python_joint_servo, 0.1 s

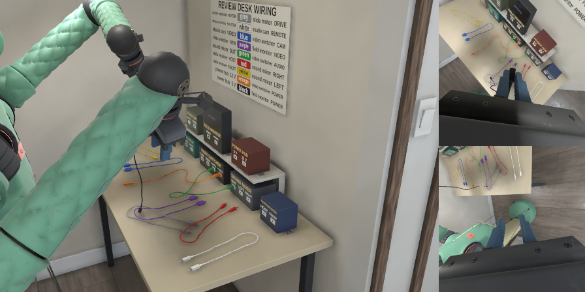R joints 120 100 -82 117 -48 105 -154, 437 -567 546, 8 52 -85, 16 -85 -50, 30. L joints 125 20 -92 119 -84 110 133, 579 -34 546, 47 39 -79, 63 -78 -1, 12. Torso joints 711. Base. Camera 199 -1352 890, 40 83 -39, 90 -44 -1
right.servo_j([2.088, 1.742, -1.440, 2.044, -0.846, 1.838, -2.694])
right.gripper.move(0.030)
left.servo_j([2.178, 0.344, -1.614, 2.084, -1.460, 1.914, 2.321])
left.gripper.move(0.012)
torso.move(0.711)
base.move(0.000, 0.000, 0.000)

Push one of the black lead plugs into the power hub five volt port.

right.servo_j([2.088, 1.739, -1.440, 2.043, -0.847, 1.837, -2.693])
left.servo_j([2.242, 0.347, -1.655, 2.069, -1.436, 1.859, 2.285])
left.gripper.move(0.007)
